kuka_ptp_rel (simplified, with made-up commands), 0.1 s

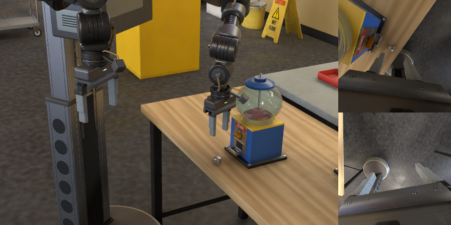R joints -30 118 17 121 -64 12 136, 384 -488 387, 0 0 -100, 0 -100 0, 110. L joints 79 -2 -115 77 -64 -6 -27, 485 20 138, -1 1 -100, -28 -96 0, 53. Torso joints 873. Camera 1130 -1421 909, -46 79 -41, 86 50 0

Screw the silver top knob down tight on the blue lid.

R: PTP_REL {A1 0.01, A2 0.03, A3 0.03, A4 0.06, A5 0.00, A6 0.00, A7 0.07}
L: PTP_REL {A1 -1.94, A2 -0.10, A3 -1.18, A4 -2.07, A5 1.98, A6 -0.52, A7 0.95}
